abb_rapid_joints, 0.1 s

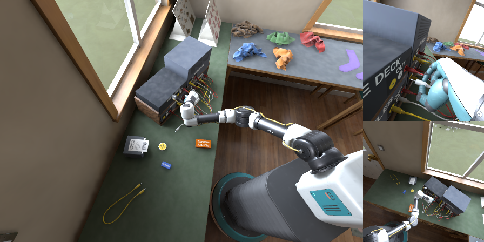R joints 5 56 64 -2 -99 137, 233 -787 143, -5 -55 -83, -83 -43 34, 2, tips 18 34 107, 19 56 108, 7 45 63, -10 43 56, -22 42 51. Torso joints 345. Base. Camera 577 -194 1054, -22 -43 -88, -91 40 3
MoveAbsJ [5.1,55.8,64.2,-2.4,-98.7,137.4], vmax, fine, tool0;
g_MoveTo 1.6;
Set_thumb [18.5,33.8,106.5];
Set_index [18.8,55.9,108.0];
Set_middle [6.8,45.0,63.4];
Set_ring [-9.9,43.1,56.0];
Set_little [-21.9,42.0,51.4];
Set_torso [344.9];
Set_base [0.0,0.0,0.0];

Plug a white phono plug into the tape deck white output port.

MoveAbsJ [5.0,55.8,64.3,-2.3,-98.7,137.4], vmax, fine, tool0;
g_MoveTo 0.0;
Set_thumb [19.4,37.9,104.6];
Set_index [19.6,51.8,104.9];
Set_middle [6.8,44.5,63.2];
Set_ring [-10.0,43.2,55.8];
Set_little [-21.4,41.7,50.9];
